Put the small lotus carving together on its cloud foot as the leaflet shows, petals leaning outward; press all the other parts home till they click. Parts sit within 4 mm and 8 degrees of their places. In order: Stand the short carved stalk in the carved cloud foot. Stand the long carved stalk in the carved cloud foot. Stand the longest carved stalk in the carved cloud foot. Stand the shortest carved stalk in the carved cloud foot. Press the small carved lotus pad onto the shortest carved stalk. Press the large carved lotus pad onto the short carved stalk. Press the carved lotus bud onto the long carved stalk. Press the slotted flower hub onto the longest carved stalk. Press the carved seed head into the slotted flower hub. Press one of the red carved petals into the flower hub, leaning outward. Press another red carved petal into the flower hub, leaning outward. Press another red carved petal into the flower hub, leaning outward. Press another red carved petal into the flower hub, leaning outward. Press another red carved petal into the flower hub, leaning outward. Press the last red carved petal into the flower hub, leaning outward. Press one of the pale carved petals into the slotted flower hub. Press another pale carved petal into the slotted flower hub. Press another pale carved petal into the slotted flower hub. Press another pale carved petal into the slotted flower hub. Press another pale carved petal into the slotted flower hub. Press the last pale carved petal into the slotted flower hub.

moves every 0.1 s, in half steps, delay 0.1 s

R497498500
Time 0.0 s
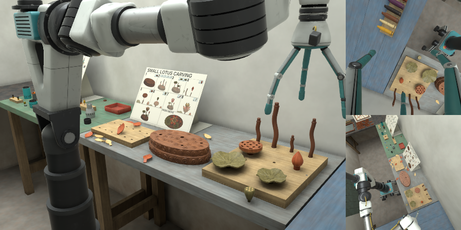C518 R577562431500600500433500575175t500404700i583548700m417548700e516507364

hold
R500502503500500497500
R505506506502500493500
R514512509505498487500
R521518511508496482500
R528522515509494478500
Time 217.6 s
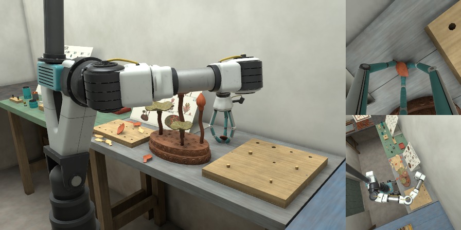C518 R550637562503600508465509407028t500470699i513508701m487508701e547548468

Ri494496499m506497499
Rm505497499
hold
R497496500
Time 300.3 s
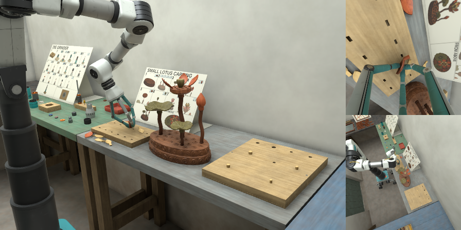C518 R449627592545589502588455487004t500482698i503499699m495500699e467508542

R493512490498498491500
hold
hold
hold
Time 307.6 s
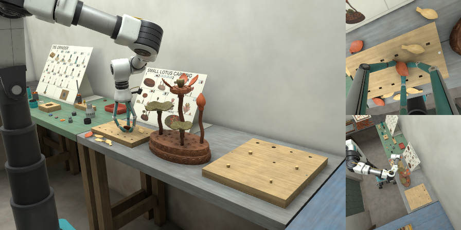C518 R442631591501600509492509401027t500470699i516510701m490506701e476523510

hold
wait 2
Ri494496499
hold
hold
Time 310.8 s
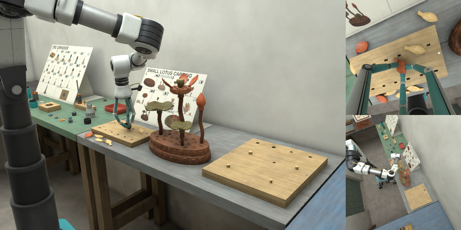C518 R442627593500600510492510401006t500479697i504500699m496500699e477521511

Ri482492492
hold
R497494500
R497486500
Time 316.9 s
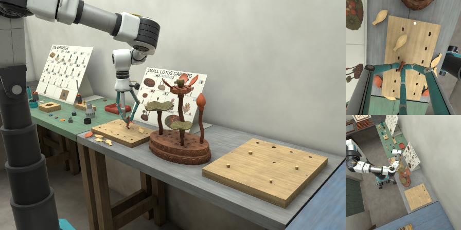C518 R442623599500600500410500457007t500482700i505502701m495502700e474520522

Rt500507497i486492494m513493494
Rt500512495i480489490m519489491
Ri480489490m519490491
hold
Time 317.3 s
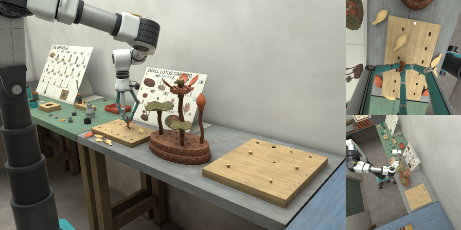C518 R442623600500600500410500457004t500484698i504501700m495501700e474520522

hold
R497492500
R499484499
R500474500
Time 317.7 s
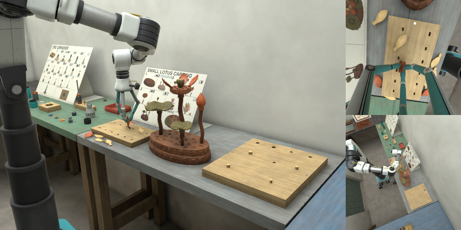C518 R442622599500600500410500457003t500484698i503501700m496501700e474520522

R499468499
R497466500
R497468500
R497476500
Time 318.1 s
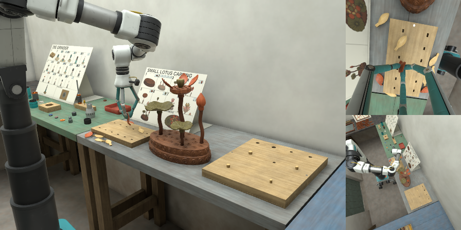C518 R442617599500600500410500457003t500484698i503501700m496501700e475518521

hold
hold
hold
hold
hold
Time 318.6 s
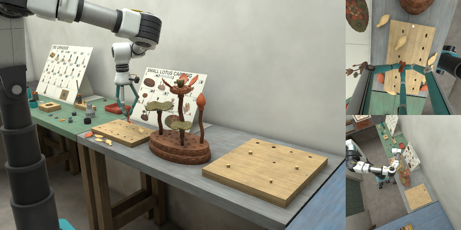C518 R442615599500600500410500457003t500484698i503501700m496501700e475517521

R500490497499496499500
R507478493497490497500
R521458481492474494500
R535440467488456490500
R553424454481436488500
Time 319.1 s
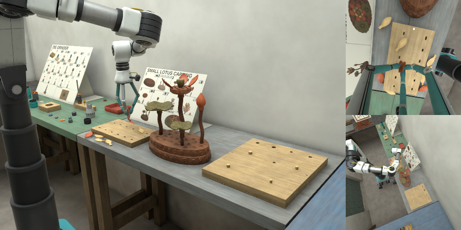C518 R444612598501600499412500452003t500484698i503501700m496501700e476515520

R565414443475422485500
R573408438469414487500
R575408437467412487500
R575408434462414491500
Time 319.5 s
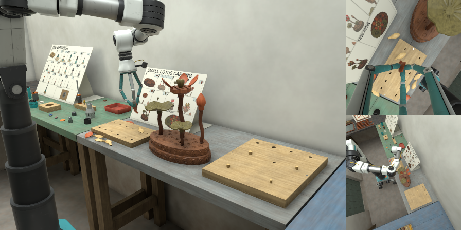C518 R454599589511599490438499422003t500484698i503501700m496501700e480504518

R575408434461414493500
R575408434456414497500e511422479
R576408435455416498500e508422479
R575408437452418501500
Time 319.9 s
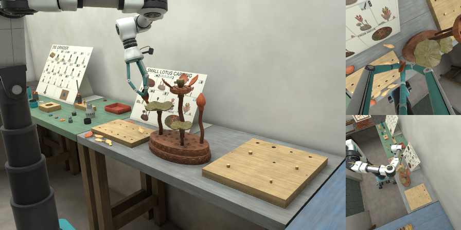C518 R468584578524595478481482403003t500484698i503501700m496501700e482491514

R575408437449418504500
R576410435446420506500
R575412434444422508500t500511497e497422476
R571420438446430509500e492418483
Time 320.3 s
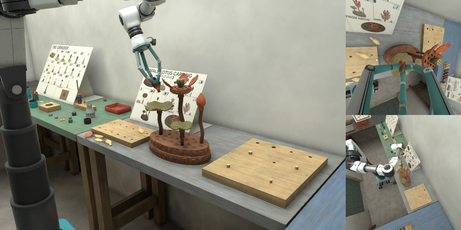C518 R482569566535587467526457414003t500484698i503501700m496501700e483479510

R562432446449438509500
R546460458459454508500
R531490472472470504500
R516510485484484504500
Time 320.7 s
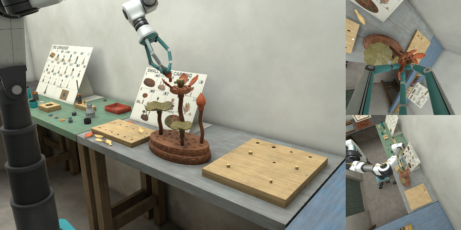C518 R493558556545579458555438444003t500484698i503501700m496501700e482468507

R506516495
R499514499
hold
hold
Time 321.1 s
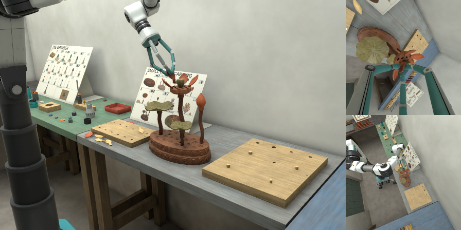C518 R496560554547577456560436452003t500484698i503501700m496501700e482468507

hold
hold
hold
R496498501
R496496501
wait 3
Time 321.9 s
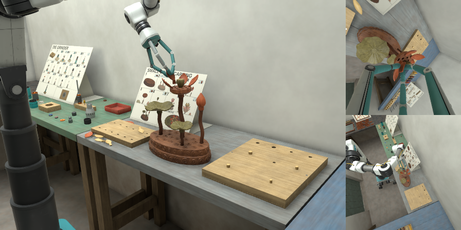C518 R496560554547577456560436452003t500484698i503501700m496501700e482468508

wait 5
R496498501
R494502503499500499500
R493504507
R493508510497500497500
R493508510
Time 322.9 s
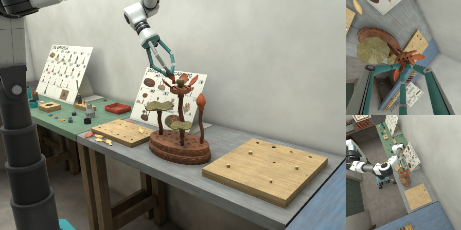C518 R495560555547576455559435452003t500484698i503501700m496501700e482469508

R494508505
R497508500
R499508496
R500506494
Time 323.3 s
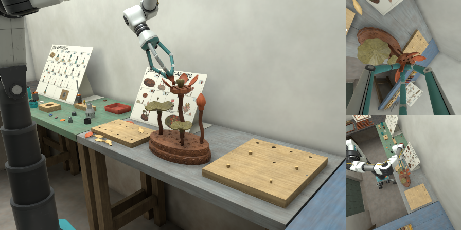C518 R495562556548575455559434453003t500484698i503501700m496501700e482470511

R499508496
R499510499
R497512500
R496512501
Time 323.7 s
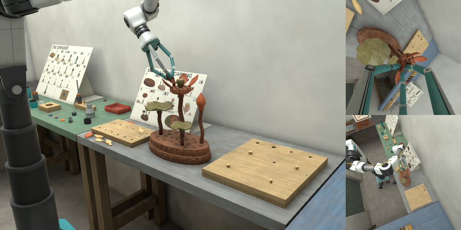C518 R495564555548575455559435453003t500484698i503501700m496501700e482470510

R496510501
hold
hold
hold
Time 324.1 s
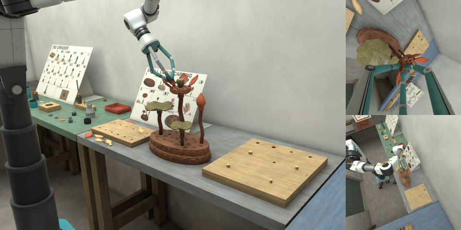C518 R495565555548575455559434453003t500484698i503501700m496501700e482471511

hold
R496496501t500506498i490495496m510495496
Rt500500499i500500501m500500501
Rt500499500i501500500m499500500
R496496501t500499500i501500499m499501499
R496494501t500498500i502501499m499501499
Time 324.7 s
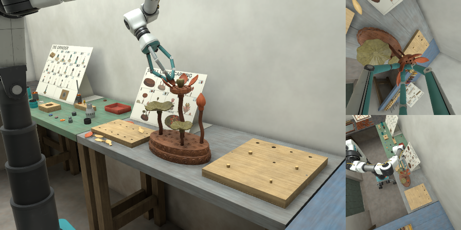C518 R495565555548575455559434453007t500482698i505503701m494502700e482471511

R494492503t500498500m498501500
R491486505t500491501i510506500m490506500
R487478509t500492501i512507500m488507500
R484470512t500496501m491506500
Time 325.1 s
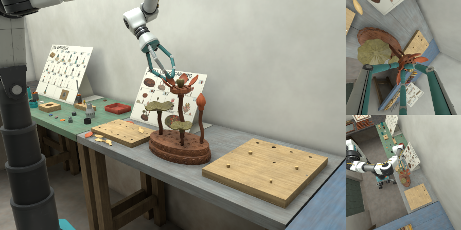C518 R494563556548575455559435453025t500474699i514508700m485507700e482471511

R481464515t500501500
R482464513t500503500
R484468512t500504500m500501500
R487476509t500504500
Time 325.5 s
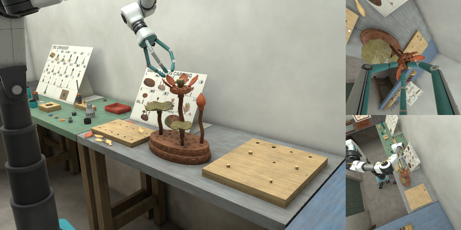C518 R492559558548575455559435453031t500476699i518510700m482510700e481469512

R490484507
hold
hold
hold
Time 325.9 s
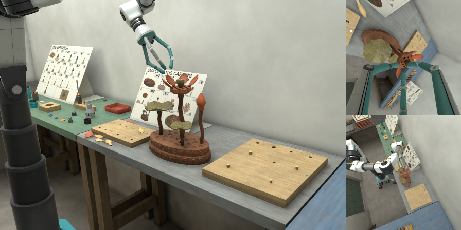C518 R491556559548575455559435453029t500479699i518510700m482510700e481467513

hold
R494492503500498500500t500495500i505503499m495503499e497488500
R491492508500494503500e493478507
R481502526497486511500m496502500e488476522
R468522545493474522500i501501500
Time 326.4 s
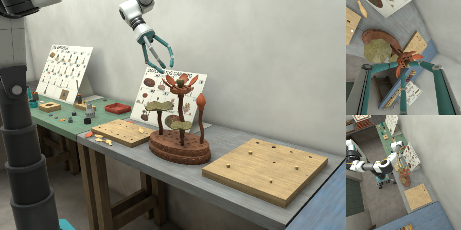C518 R491556560548576456560435454038t500474699i522513699m478513699e480466514

R455550569489460535500
R443574588487448545500
R434592599487440548500
R431600605488434549500
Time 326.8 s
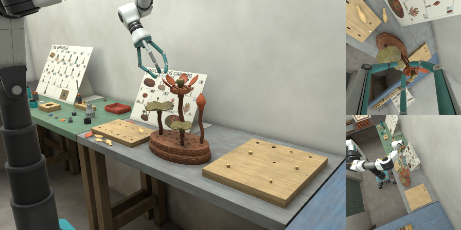C518 R483564571542582461580447474040t500474699i523513699m477513699e478467521

R429604606491432549500
R429604606492430548500
R429604606497428547500
R431604605500426544500
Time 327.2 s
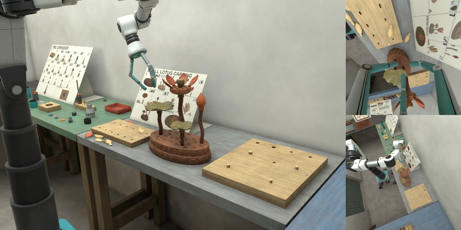C518 R472582589531590469595471510039t500474699i523513699m477513699e475479533

R431604605501426543500
R431604605503426538500
R429604606506424536500
R429604606508422536500
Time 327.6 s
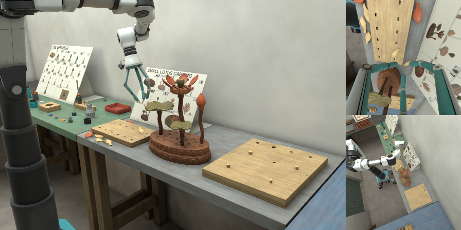C518 R460600607519596479587493549039t500474699i523513699m477513699e469492543

R431606605511422533500
R432606603513422532500
R437602596513428526500
R444594587515434522500
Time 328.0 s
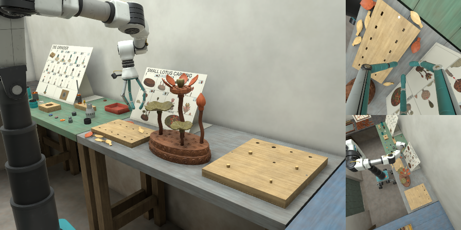C518 R448617625507599490558504581039t500474699i523513699m477513699e460507551

R456574565512450516500
R471552543509468510500
R485530522507484505500
hold
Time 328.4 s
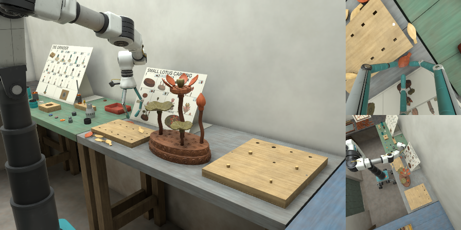C518 R441629636500600496535504594039t500474699i523513699m477513699e449519557

hold
hold
hold
hold
hold
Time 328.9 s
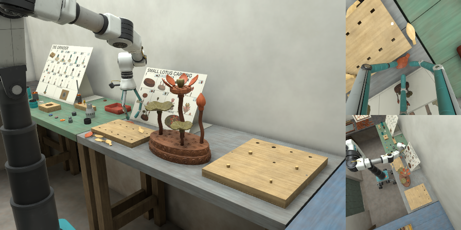C518 R441630637499600497533503594039t500474699i523513699m477513699e448520558

R499498499
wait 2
R500506497500502500500
R503514497500504500500
R504522496
R502526496500504500500
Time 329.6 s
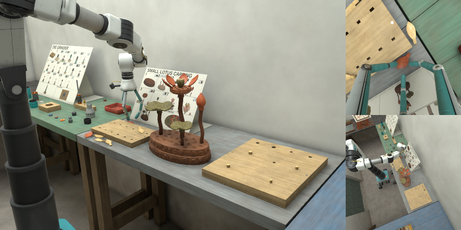C518 R442632636499600497534503594039t500474699i523513699m477513699e448521557

R500526497
R499522499
R497516500
R497510500
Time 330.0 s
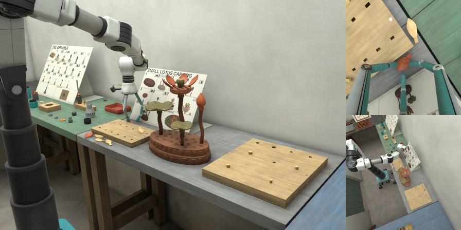C518 R442636636499600497536503593039t500474699i523513699m477513699e446524558

R497506500
hold
hold
Rt500499500
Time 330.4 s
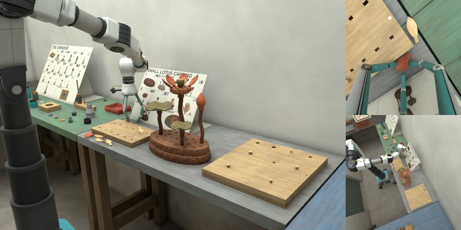C518 R442637636499600497536503593039t500474699i523513699m477513699e446524558

hold
hold
Rt500504500i496498500m504498500
hold
Rt500504500i496498500m504498500
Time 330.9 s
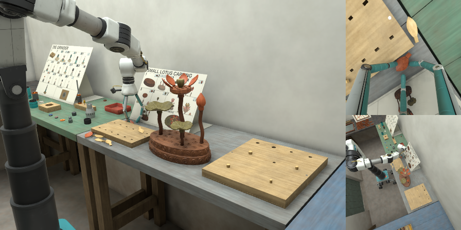C518 R442637636499600497536503593038t500475699i522513699m478513699e446524558

Rt500504500i496498500m504498500
Rt500504500i496498500m504498500
Rt500504500i496498500m504498500
Rt500504500i496497500m504497500
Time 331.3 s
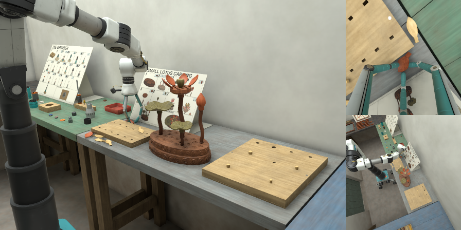C518 R442637636499600497536503593026t500481699i517510699m483510699e446524558

Rt500499500i496497500m504497500
Ri500499500m504497500
Rm504498500
Ri502501500m504498500
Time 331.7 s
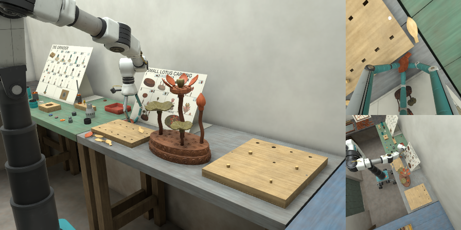C518 R442637636499600497536503593019t500481699i513508699m488507699e446524558

Rm505498500
Rm505497500
Rm505497500
Rm505497500
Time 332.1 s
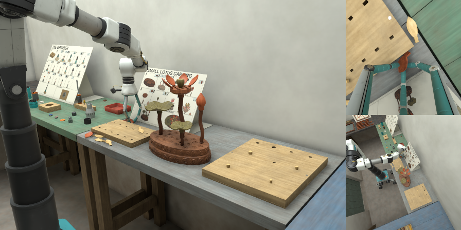C518 R442637636499600497536503593017t500480699i515508699m493504700e446524558

Rt500504499i495497498m504497497
Rt500507498i491495497m507496496
Rm505497497
hold
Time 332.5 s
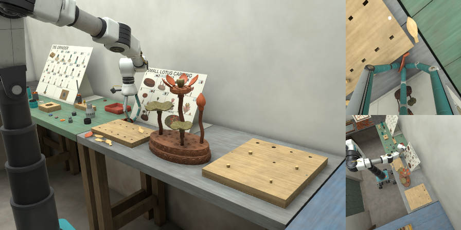C518 R442637636499600497536503593007t500483698i510506698m499501697e446524558

Rt500504499i496498499
Rm504497498
Rt500504499i495497499m505496498
Rt500505499
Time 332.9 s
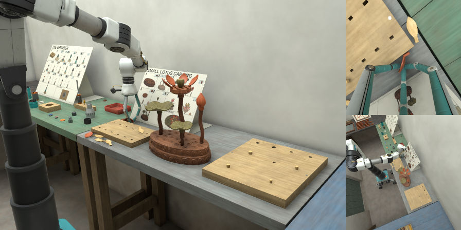C518 R442637636499600498536503593005t500485698i509505698m499501698e446524558

Ri495497498m506496498
Ri494497498
Rt500506499m507495497
hold
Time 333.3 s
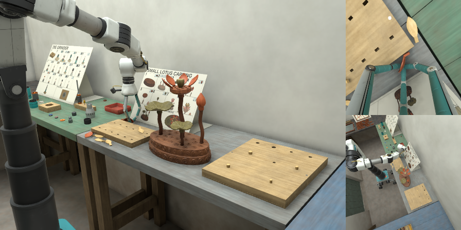C518 R442637636499600498536503593004t500485698i508504698m499501698e446524558

Ri493496497m508495496
Rt500507498m508494497
Ri492496497m509494496
R497492500
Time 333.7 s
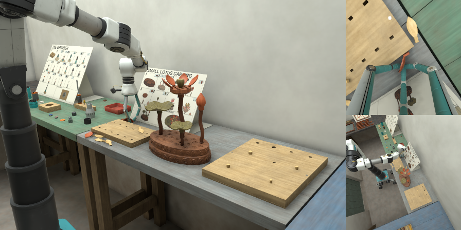C518 R442637636499600497536503593003t500485699i508504698m500501698e446524558

R497482500t500508498i491495497
R497472500m510494496
R496466498m510493496
R499466499
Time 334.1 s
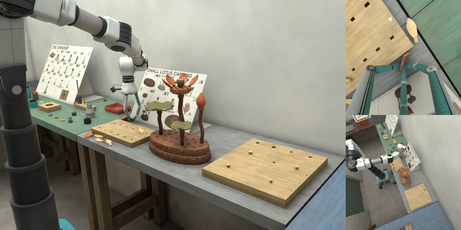C518 R442635636499600498536503593003t500486699i508504698m500501698e447523558

R499468499t500509497i490495496m510493495
R499478499m511493495
Rt500510497i489494496m512492495
R497494500
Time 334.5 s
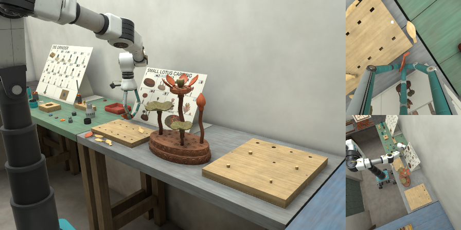C518 R442630636499600498536502593003t500486699i508504698m500501699e450520557

hold
hold
R497494494506502497500
R495492486513504496500
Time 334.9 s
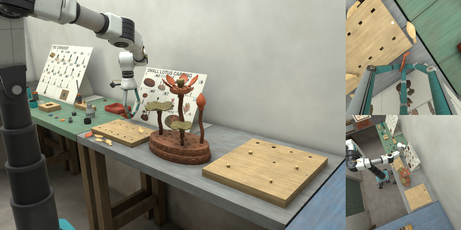C518 R442630636499600498536503593003t500486699i508504698m500501699e450520557

R494488467527506491500
R489486450540510490500
R484488436554512488500
R479492424564512490500
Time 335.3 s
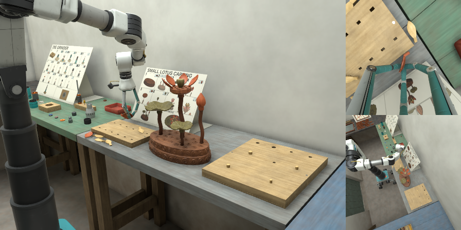C518 R442628633504599510538489592003t500486699i508504698m500501699e460516548

R475498425563512491500e571494385
R473504435554510497500
R479506457540506499500
R487510477524504500500
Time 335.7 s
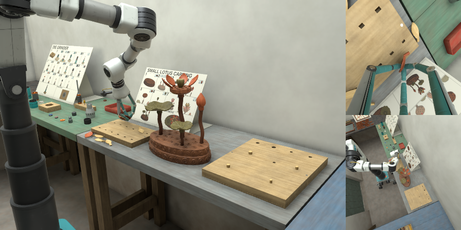C518 R440627623511590542543458580003t500486699i508504698m500501699e472513530

R493508493511502498500
hold
hold
R497500500501500499500
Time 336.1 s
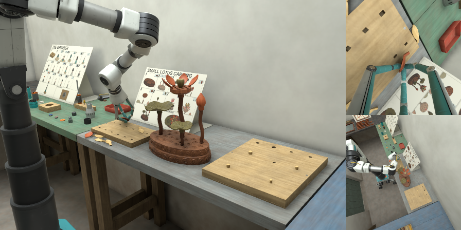C518 R439629621513585551544449574003t500486699i508504698m500501699e474517524

hold
hold
hold
Rm511492494
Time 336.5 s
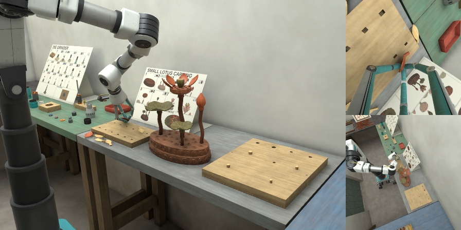C518 R439629621513585551544448574003t500486699i508504698m500501699e474518524

R497498497t500503498i495498497m502497496
R496496496t500492500i508506500m486507500
R496496496t500484501i517511501m475513501
R493496493t500484501i518510502m474514502
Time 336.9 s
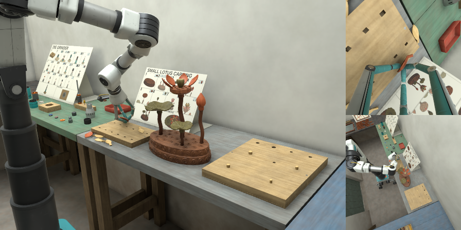C518 R439628621513585551543448574013t500482698i511506698m493504698e474517524

R491498490t500491501m485508501
R489494485m496502500
R488492484i501501500
R491482490t500498500
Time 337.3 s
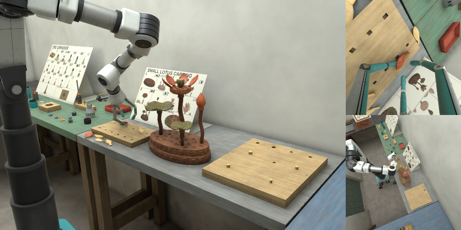C518 R438628619513585551543449574048t500470700i526515699m473515700e474517522

R492474494
R496472498499502501500t500501500
R497474500498506504500t500501500
R499474501495518513500
